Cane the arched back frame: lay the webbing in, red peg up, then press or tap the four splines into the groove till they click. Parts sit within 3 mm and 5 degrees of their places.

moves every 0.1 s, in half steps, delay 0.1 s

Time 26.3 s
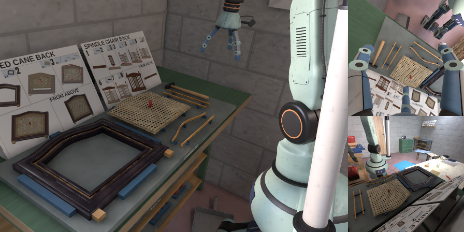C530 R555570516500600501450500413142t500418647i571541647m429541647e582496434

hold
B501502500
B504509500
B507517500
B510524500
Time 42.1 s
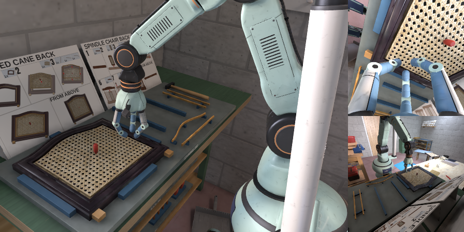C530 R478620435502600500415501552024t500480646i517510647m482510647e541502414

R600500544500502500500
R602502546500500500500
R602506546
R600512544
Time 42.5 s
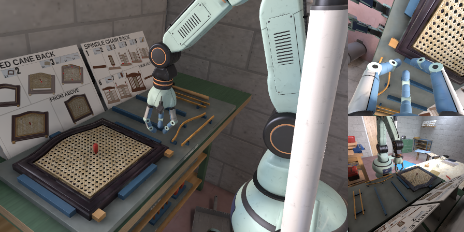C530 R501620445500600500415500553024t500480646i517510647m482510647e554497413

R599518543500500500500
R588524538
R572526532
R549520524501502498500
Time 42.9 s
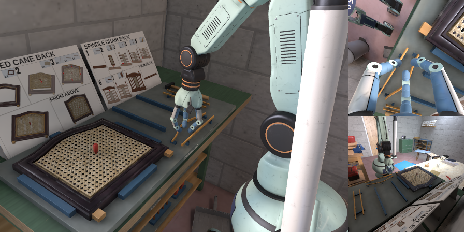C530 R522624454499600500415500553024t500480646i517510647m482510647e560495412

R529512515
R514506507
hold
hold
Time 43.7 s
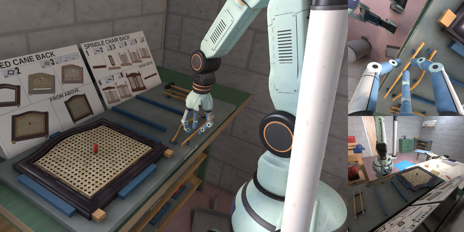C530 R530627457500600500415500553024t500480646i517510647m482510647e560495414

R488528521
R491532516
R494530508
R498524503
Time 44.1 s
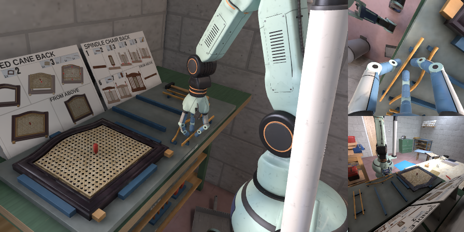C530 R528633461500600500415500553024t500480646i517510647m482510647e555498421

R500514500
hold
hold
hold
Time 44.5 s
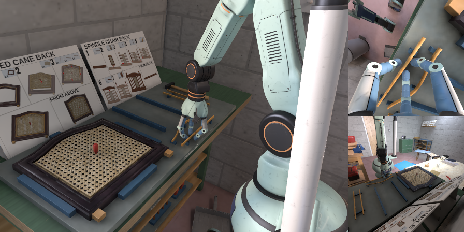C530 R527636462500600500415500553024t500480646i517510647m482510647e553500423

hold
Rt500505500i495497500m504498500
hold
Rt500505500i495497500m505498500
Rt500505500i495497500m505498500
Rt500505500i495497500m505497500
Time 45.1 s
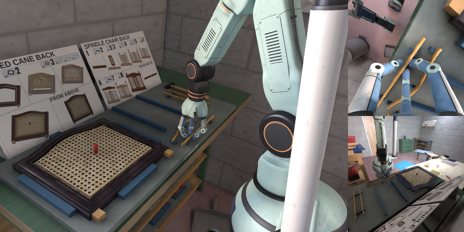C530 R527636462500600500415500553015t500485647i513508647m486508647e553500423

Rt500505500i495497500m505497500
Rt500499499i500499499m505497499
Rt500499499m505496499
Ri501500499m505496499
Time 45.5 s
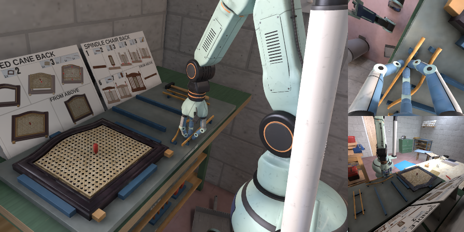C530 R527636462500600500415500553008t500487647i510506648m491507647e553500423

Ri499499499
Rt500505498i494497498m504497497
Rt500508496i490494495m508495494
R500496500t500509496i490494495m508494494
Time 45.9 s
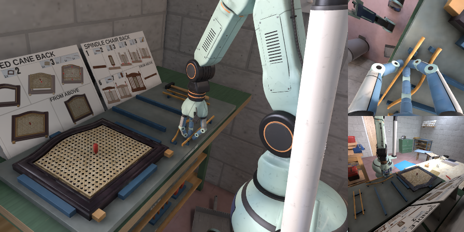C530 R527636462500600500415500553006t500486647i509506646m494505647e553500423

R500488500i493495495m508494494
R500480500i493495496
R500470500m507494495
R500470500
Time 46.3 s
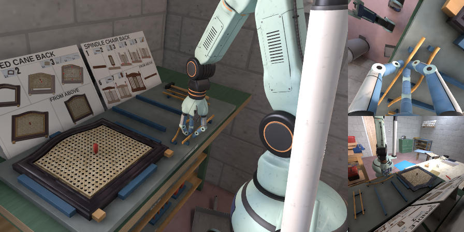C530 R527634462500600500415500553003t500487646i507505645m495504646e554499421

R500478500
R500488500
hold
hold
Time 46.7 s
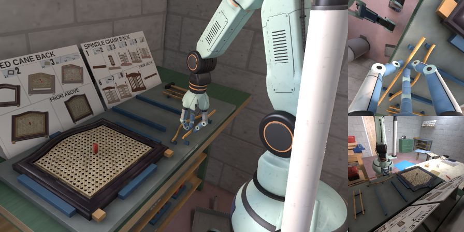C530 R527629462500600500415500553003t500487646i507505646m495504646e557497418

R500500500
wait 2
R490498490
R479494478
R463488458498500499500
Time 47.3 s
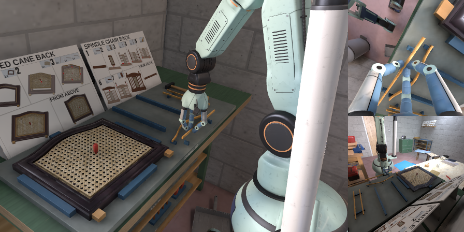C530 R526628460500600500415500553003t500487646i507505646m494504646e557497418

R449486441
R439486429497500501500
R434490426
R430496421494500501500
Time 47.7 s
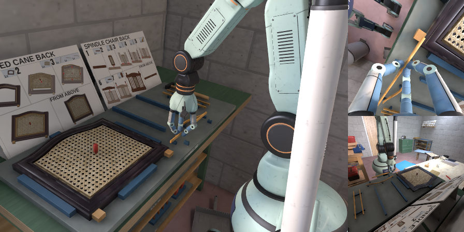C530 R514625447501600499415501553003t500487646i507505646m494504646e557496413

R430500421
R430500421
R429500420496498502500
R429500420494500501500
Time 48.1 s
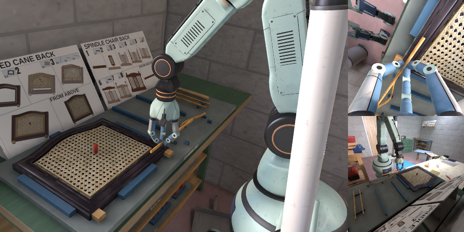C530 R499625430501600498415502553003t500487646i507505646m494504646e553497412

R430502421494500501500
R429502423
R429502423496500502500
R432504422494500501500
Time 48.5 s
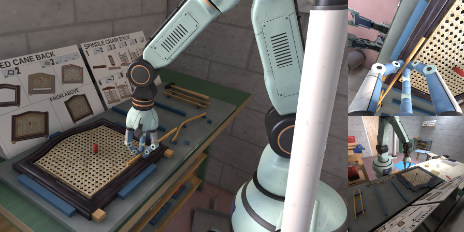C530 R484625413501600495415503553003t500487646i507505646m494504646e545500410

R434508423
R440508432
R449508443496500502500
R465506462
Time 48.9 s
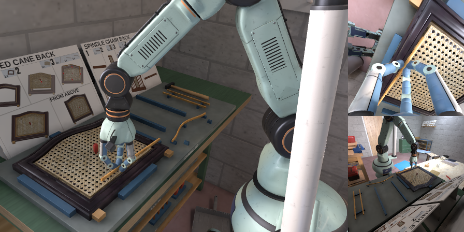C530 R470626398501600493415504553003t500487646i507505646m494504646e534505406

R480504476497500501500
R490502490
R497500498
hold
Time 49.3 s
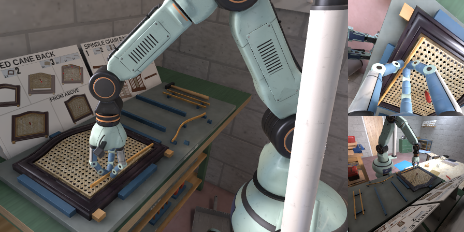C530 R466627394501600492415505553003t500487646i507505646m494504646e530507404

hold
hold
R499510502499500502500
R499518502
R499520502
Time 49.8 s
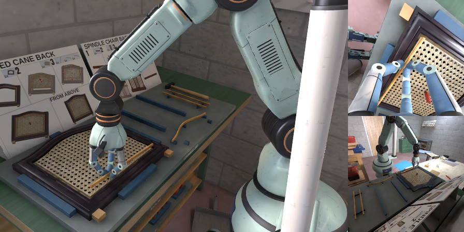C530 R466628394500600492415504553003t500487646i507505646m494504646e530507404

R500518500
R500512500
hold
R500500500
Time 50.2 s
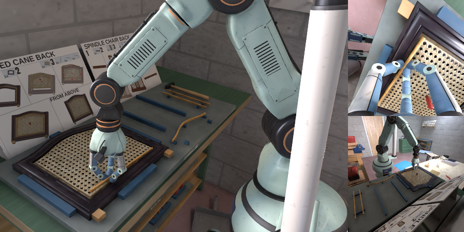C530 R466632394500600491415504553003t500487646i507505646m494504646e528509404

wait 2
Rt500504499i496497498m504497498
Rt500500499i499500500m501500500
Rt500498500i502501500m498501500
Rt500496500i504502500m496502500
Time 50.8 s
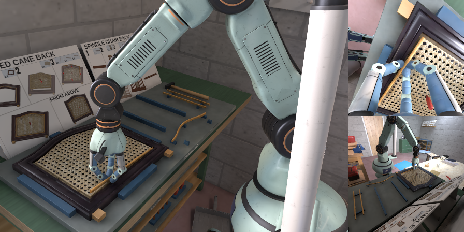C530 R466632394500600491415504553004t500486647i507505646m494505646e528509404

Rt500494500i507504500m491504500
Rt500494500i507503500
Rt500499500
Ri503501501m497502500
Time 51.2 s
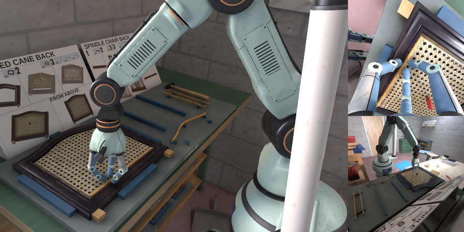C530 R466632394500600491415504553018t500480647i513508646m487508646e528509404

R500494500i502501501m498501500
R502482501
R511476512501502498500
R527478531502502494500
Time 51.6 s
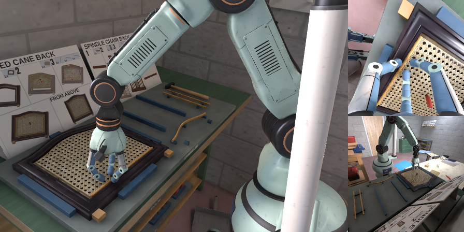C530 R466630394500600491415504553021t500481647i516509647m484510646e529508404

R541486543503500492500
R543492547504498491500
R536498539504500491500
R524500526502500494500
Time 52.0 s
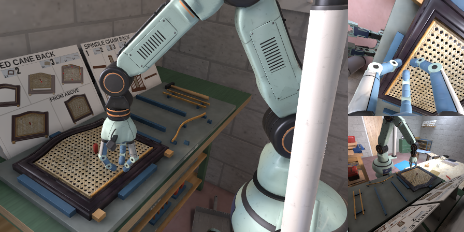C530 R474627402505600493416508553022t500481647i516509647m484510646e534505407

R513500513
R505500503501500498500
hold
hold
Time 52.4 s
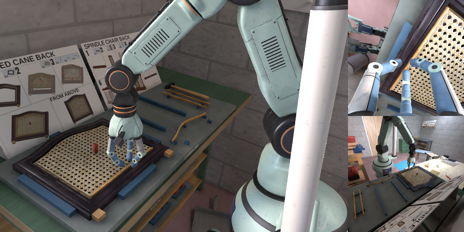C530 R477626406507600494416509553022t500481647i516509647m484510646e535504408

hold
hold
R500512500
R499522502501500498500
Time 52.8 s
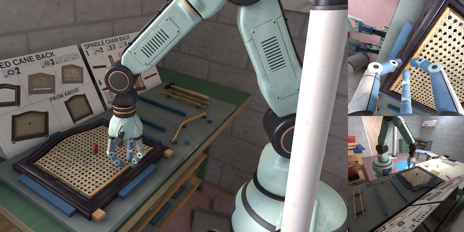C530 R477627405507600494416509553022t500481647i516509647m484510646e535504407

R499524502
R500522500
R503520499
R503520499
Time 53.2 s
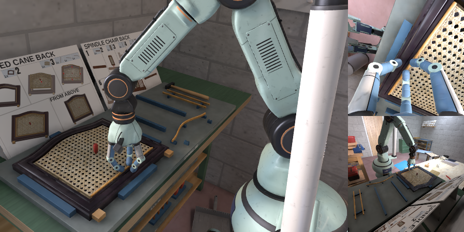C530 R477631406508600495416510553021t500481647i516509646m484509646e532506408

R503526499
R504528498
R506526499i500503502m500502502
Rm500503503
Ri501504503
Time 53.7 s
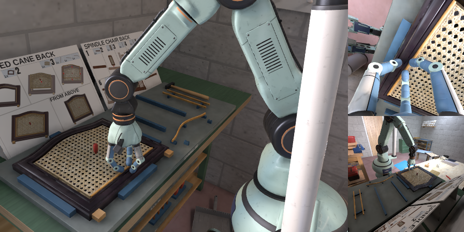C530 R476632406506600495416508553021t500481647i516507645m483508644e532507408

R507526497i500505504m500504504
hold
Ri500506504
Rm499505504
Ri501506504
R506526499t500499500i502507504m498506504
R506516499i502508504
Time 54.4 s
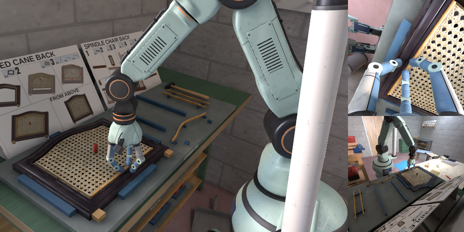C530 R477632406506600495416508553020t500481647i516508646m484508646e532506408

R508502503m497507504
R519486522i502508503
R533472547500498500500i502506502
R546472568501498503500i500499499m499498499
